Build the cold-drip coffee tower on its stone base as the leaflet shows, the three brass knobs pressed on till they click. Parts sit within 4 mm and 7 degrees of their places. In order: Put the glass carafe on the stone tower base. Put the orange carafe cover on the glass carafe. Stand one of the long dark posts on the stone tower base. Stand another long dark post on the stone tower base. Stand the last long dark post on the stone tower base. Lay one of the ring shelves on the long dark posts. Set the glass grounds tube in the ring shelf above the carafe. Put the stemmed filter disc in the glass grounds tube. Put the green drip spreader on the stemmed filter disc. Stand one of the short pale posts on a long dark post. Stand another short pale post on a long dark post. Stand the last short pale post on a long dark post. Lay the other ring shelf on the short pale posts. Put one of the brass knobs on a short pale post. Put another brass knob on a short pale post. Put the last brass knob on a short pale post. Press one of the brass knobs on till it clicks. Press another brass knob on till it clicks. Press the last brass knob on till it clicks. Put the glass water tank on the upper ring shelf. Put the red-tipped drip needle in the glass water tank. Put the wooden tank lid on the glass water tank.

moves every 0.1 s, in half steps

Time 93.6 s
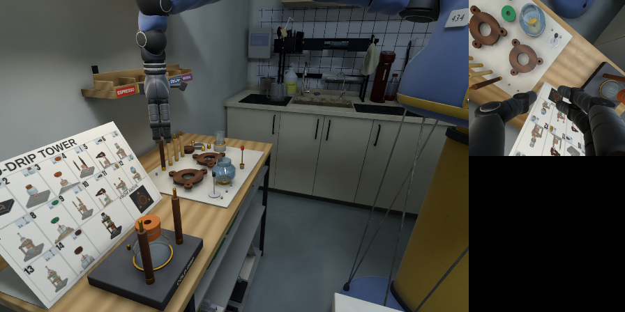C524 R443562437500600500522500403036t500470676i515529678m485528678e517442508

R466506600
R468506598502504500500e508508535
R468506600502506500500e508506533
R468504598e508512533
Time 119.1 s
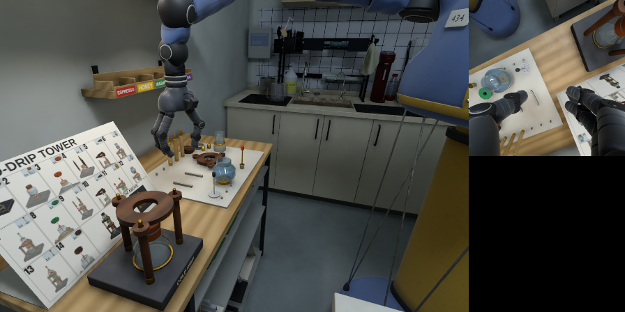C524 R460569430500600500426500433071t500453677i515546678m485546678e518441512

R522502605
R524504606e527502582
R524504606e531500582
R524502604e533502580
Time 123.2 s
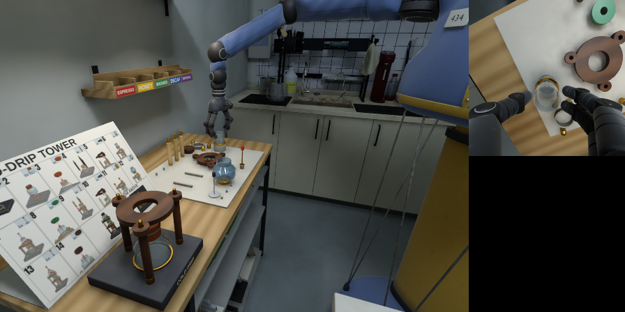C524 R482597542500600500427500431053t500462677i515537678m485537678e566460588

Rt500506500i500495500m500494500
Rt500506500i500495500m500494500
Rt500500499i500495500m500494500
Rt500498500i500495500m500494500
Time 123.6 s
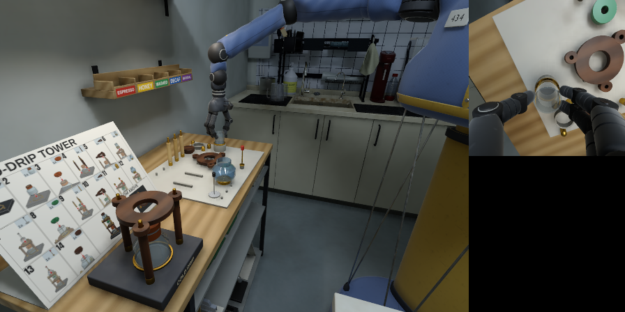C524 R482597542500600500427500431044t500465677i515532678m485531679e566460588

Rt500502500i500499500m500499500
Rt500510498i500497499m500497499
Rt500516496i500494498m500494498
Rt500518495i500490497m500489497
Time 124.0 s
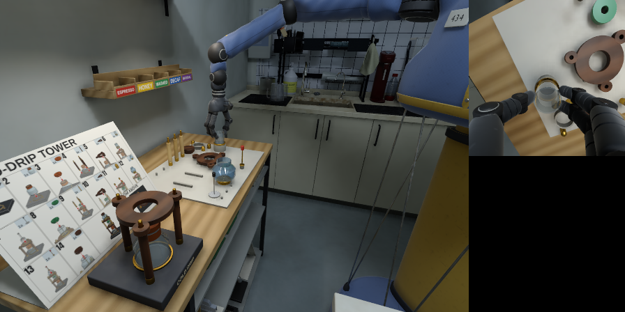C524 R482597542500600500427500431041t500467676i515532678m485531678e566460588

Rt500515496i500489497
Rt500515496i500488497m500487496
hold
R502494498
R502482498m500488497
R502470498
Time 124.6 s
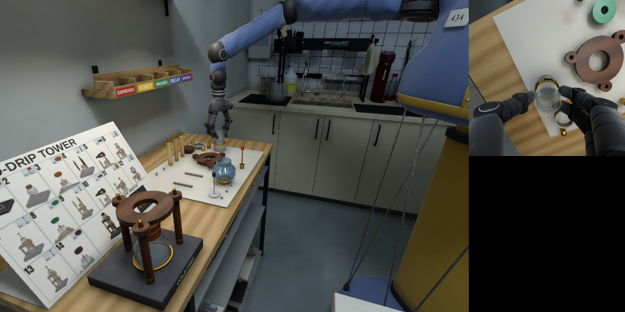C524 R482597542500600500427500431040t500468676i515531678m485530678e566460588

R502462498
R502460498e504488502
R502458496e502484502
R502460492
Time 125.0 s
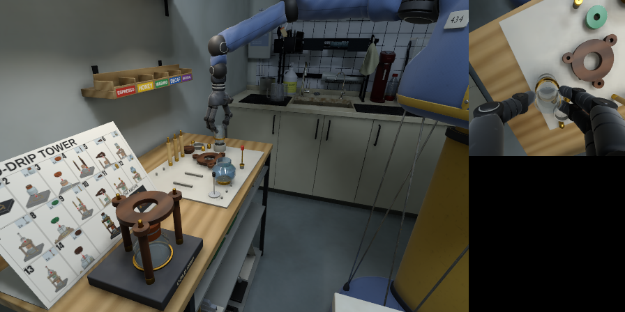C524 R482589541500600500427500431040t500468676i515531678m485530678e568457590

R501466480
R500478472500500500500
R497484478
hold
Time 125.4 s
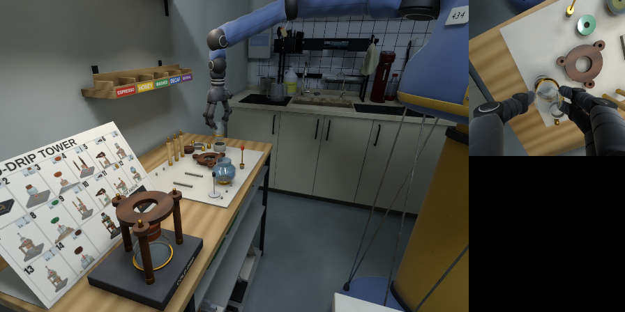C524 R481584537500600500427500431040t500468676i515531678m485530678e567456589

hold
hold
R500488466
R494480432500500502500
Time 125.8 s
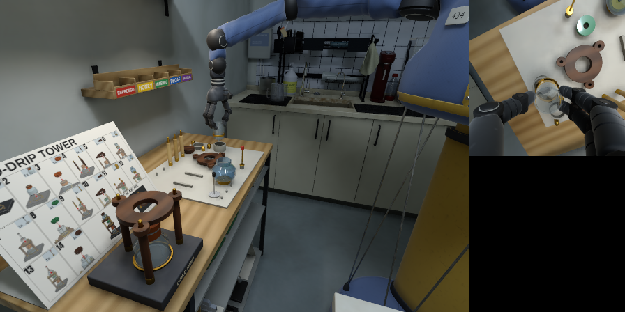C524 R481584535500600500427500431040t500468676i515531678m485530678e566455588

R487472405
R488472397e450488457
R488472393500500502500e447486451
R488472393e445488445
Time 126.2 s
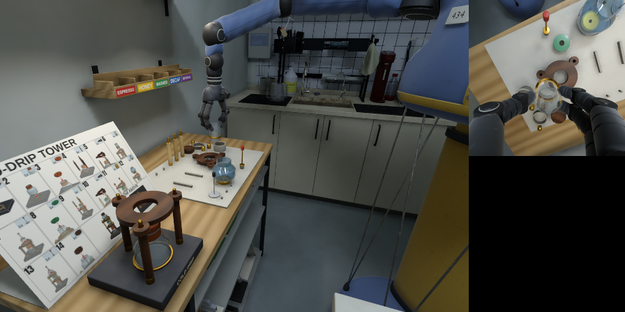C524 R478580518499600500427499431040t500468676i515531678m485530678e556453579

R488470395500500502500e449490447
R488470395e447490441
R488470395500500502500e449490441
R488472393500500502500e448492435
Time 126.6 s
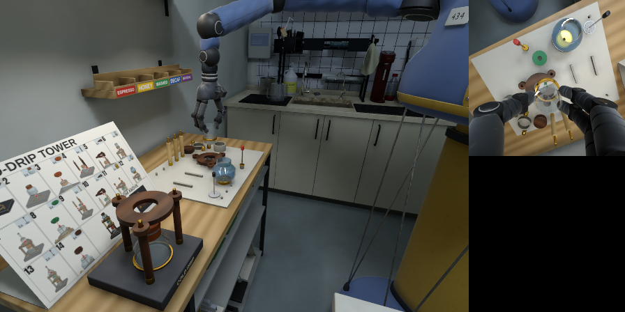C524 R475574496497600500427498431040t500468676i515531678m485530678e545450567

R488472393500500502500e450490433
R488470395500500502500e452488431
R490472395500500502500
R488472395500500504500
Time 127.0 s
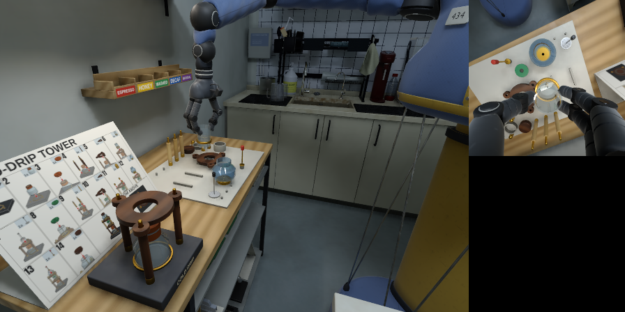C524 R471568471496600501427498431040t500468676i515531678m485530678e535447553

R488474395
R488470395e459490419
R488470393500500502500e461468412
R488470393e464456404
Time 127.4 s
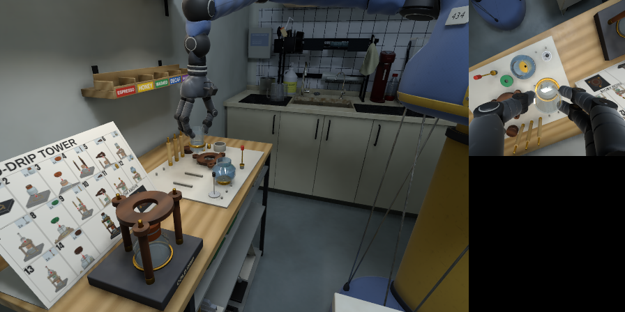C524 R468563449495600501427497431040t500468676i515531678m485530678e526443536

R488470395500500504500e467468406
R488470395e471486412
R490474397e473494410
R488474395500500502500
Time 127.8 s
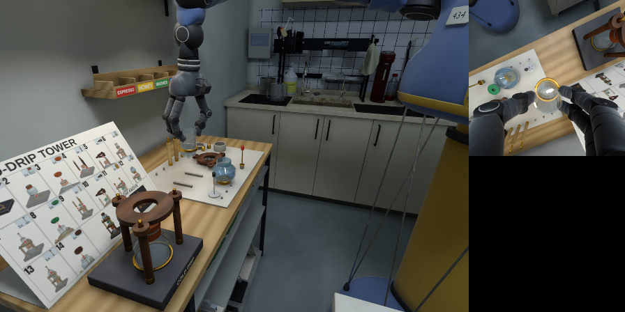C524 R465559430493600501427496431040t500468676i515531678m485530678e519437516

R488472395
R488472393500500504500e484478399
R488472395e490462391
R488468393500498504500e492474391
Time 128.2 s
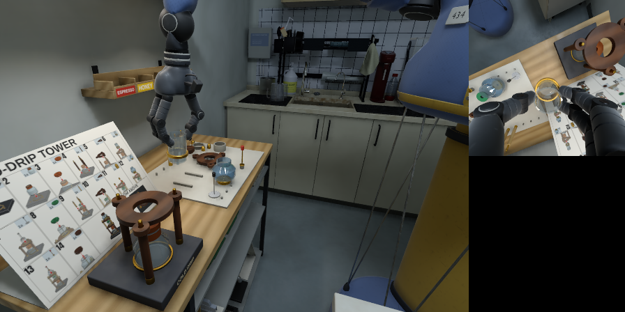C524 R461553405492600501427495431040t500468676i515531678m485530678e516432495

R490470395e494492397
R488472395500500504500e496500398
R488474397e500502396
R488472395e504504394
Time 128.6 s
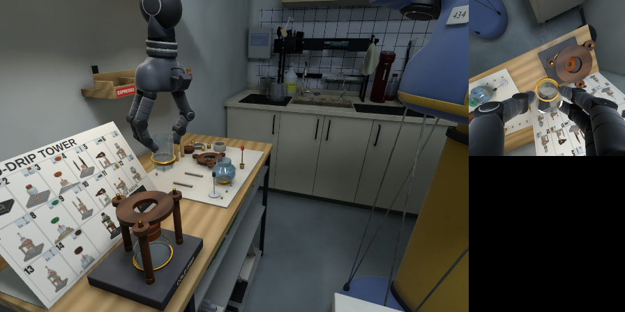C524 R458548383490600501428494431040t500468676i515531678m485530678e515430474

R490474395500500504500e508504392
R490478399
R494506424
R497532454
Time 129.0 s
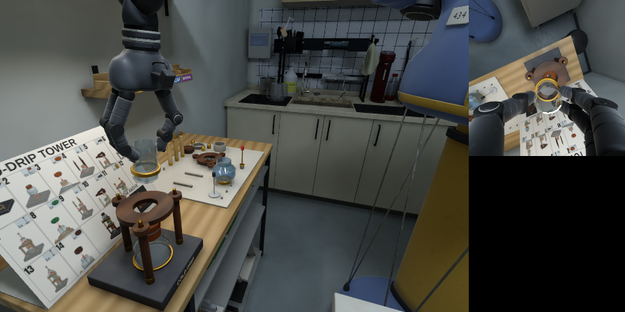C524 R455545364489599502428494431040t500468676i515531678m485530678e517431453

R499540482
R500530496
R504514500
hold
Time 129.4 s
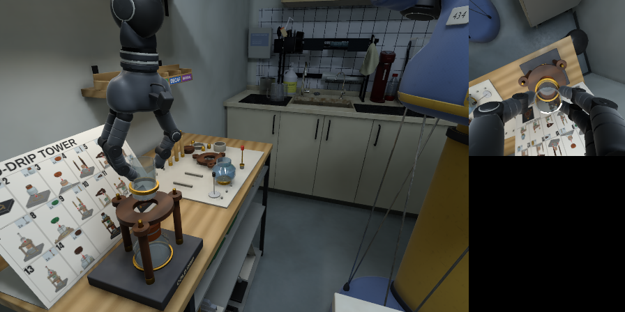C524 R454552361489599502428493431040t500468676i515531678m485530678e516436451

R504494498
hold
hold
hold
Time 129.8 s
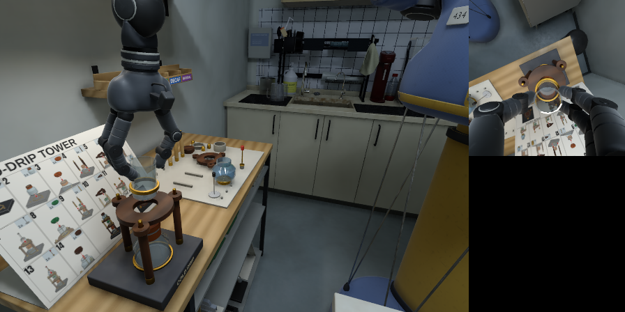C524 R455552361489599501428493431040t500468676i515531678m485530678e516436451

hold
R504498500
R504498500
hold
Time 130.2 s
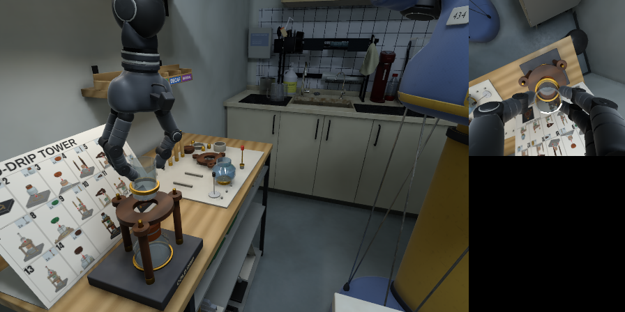C524 R455552362489599501428493431040t500468676i515531678m485530678e516436451

hold
R502504500
R500512500
R500514500
R502510498
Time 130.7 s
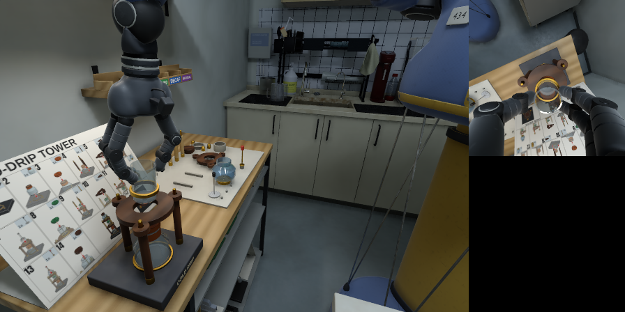C524 R454554362489599501428493431040t500468676i515531678m485530678e516438451

R506506498
R508502496
R502502500498500494500
R492504502495500488500
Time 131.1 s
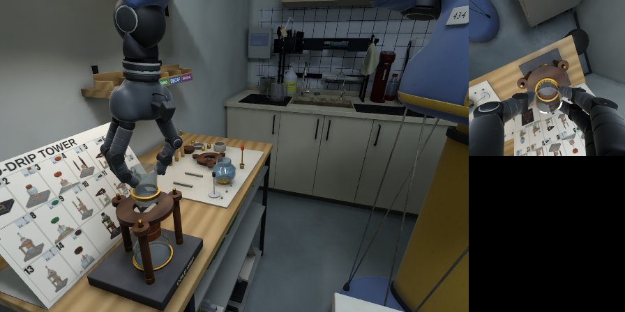C524 R455556362490600501428494431040t500468676i515531678m485530678e516439451

R486508505495500486500
R488512503495500486500
R496524502e501524480
R500534500
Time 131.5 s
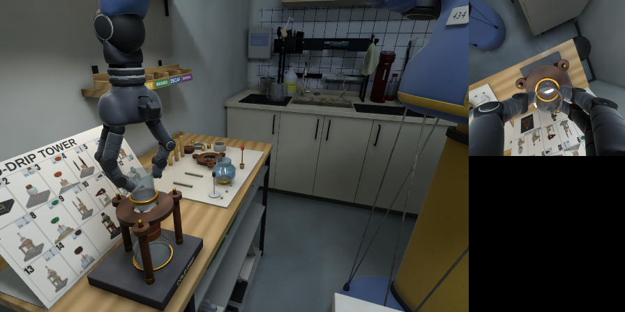C524 R452560363500600497427498431040t500468676i515531678m485530678e516444449

R504524500
hold
hold
hold
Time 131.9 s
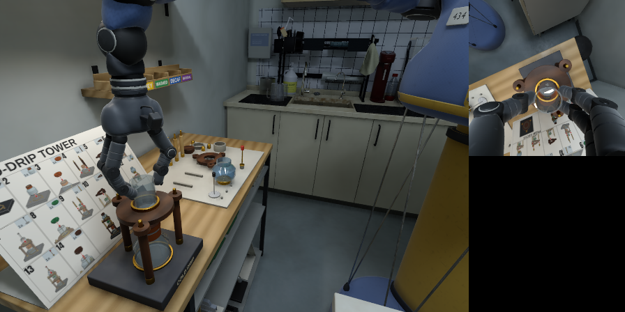C524 R452563363500600497427498431040t500468676i515531678m485530678e516445449

R502498498
hold
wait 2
Rt500510498i500491498m500491498
Rt500503499i500497499m500497499
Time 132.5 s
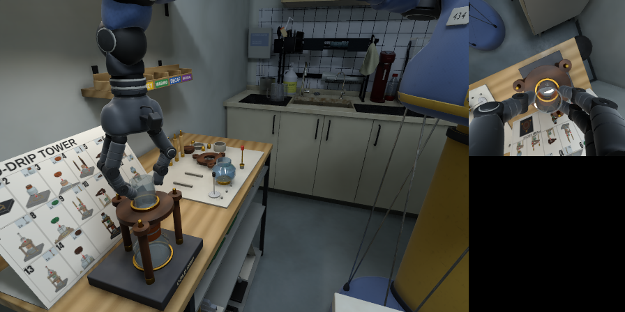C524 R452563363500600497427498431041t500468677i515531678m485531678e516445449

Rt500499500i500501500m500501500
Rt500498500i500502500m500502500
Rt500497500i500504500m500503500
Rt500496500i500505500m500505500
Rt500494500i500505500m500506500
Rt500496500i500503500
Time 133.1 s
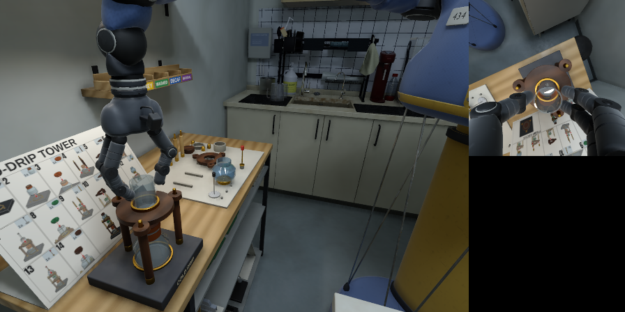C524 R452564363500600497427498431050t500464677i515536678m485535678e516445449

Rm500502500
hold
R502494498
R502488498
R504474500
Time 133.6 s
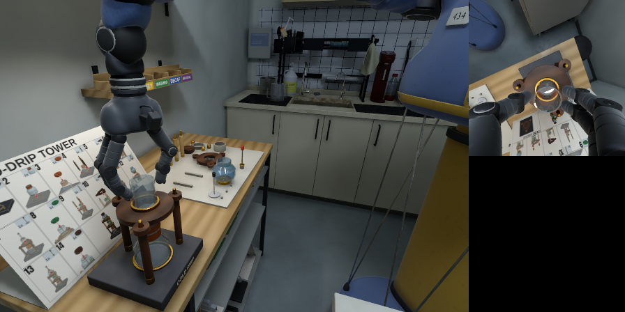C524 R452563363500600497427498431055t500461676i515538678m485538678e516445449

R506444504
R509426517
R523450549
R535490586502500498500e489486588
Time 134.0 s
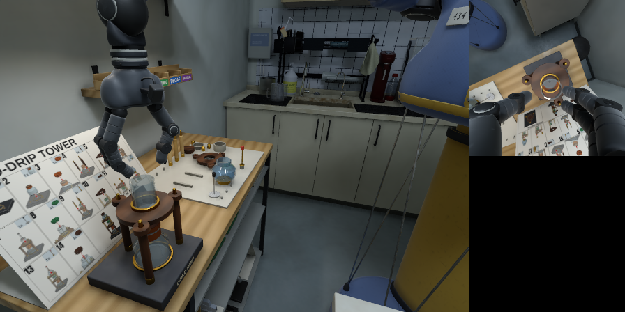C524 R454552367499600497427497431055t500461676i515538678m485538678e515438457

R540518603e488500599
R538526602e492504602
R540530601
R542526599502500498500
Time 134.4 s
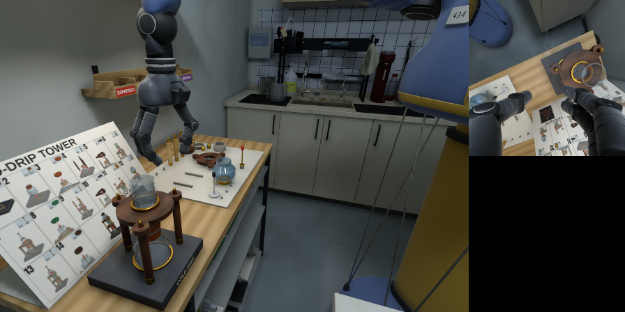C524 R461556386499600498427498431055t500461676i515538678m485538678e514437480

R542526599
R540526601e507512591
R540528603e511512591
R540526603502500498500e515512593
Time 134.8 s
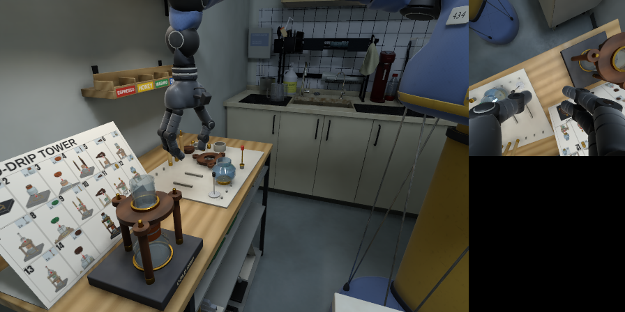C524 R470563410500600499427499431055t500461676i515538678m485538678e516439502

R540526601e517514589
R538530598502500500500e519516585
R539540592e520520577
R533550582e518530569
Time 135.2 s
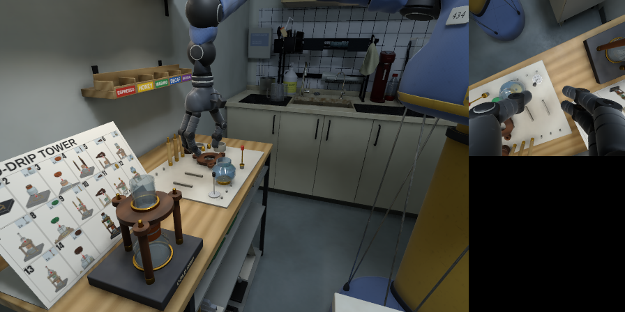C524 R478570431499600500427499431055t500461676i515538678m485538678e520441521

R523560553502500498500e508540539
R514564527e499544514
R506552506e494536496
R502532498e496526498
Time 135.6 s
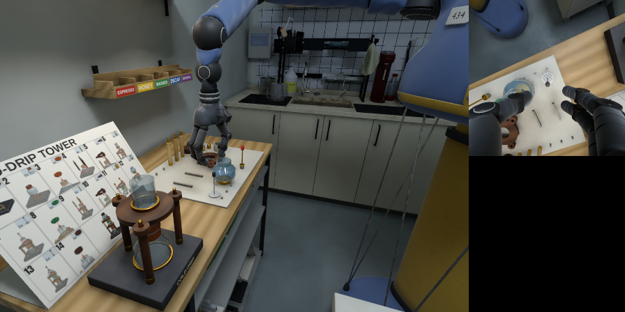C524 R481583439501600500427501431055t500461676i515538678m485538678e521448526

R504514496e498512498
hold
hold
hold
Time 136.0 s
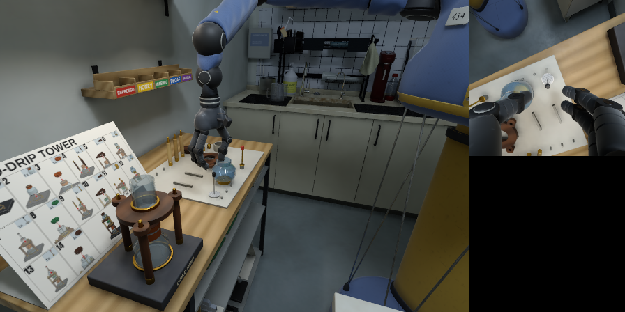C524 R481585439500600500427500431055t500461676i515538678m485538678e521449526

hold
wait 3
R502496498
hold
hold
